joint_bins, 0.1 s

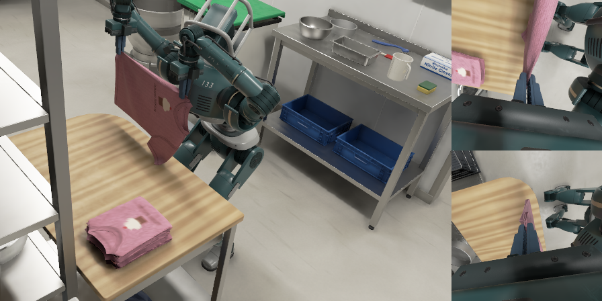R joints 146 51 -98 104 132 -113 -31, 323 -231 1122, 6 0 -100, -100 -1 -6, 4. L joints 138 39 -88 103 134 -110 -16, 316 151 1123, 4 0 -100, -100 -2 -4, 4. Torso joints 245. Base. Camera 1223 1178 1892, -61 -54 -58, -73 67 14

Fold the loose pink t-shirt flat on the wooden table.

133 126 131 127 134 125 132 4 133 130 131 128 133 124 130 4 128 128 128 128
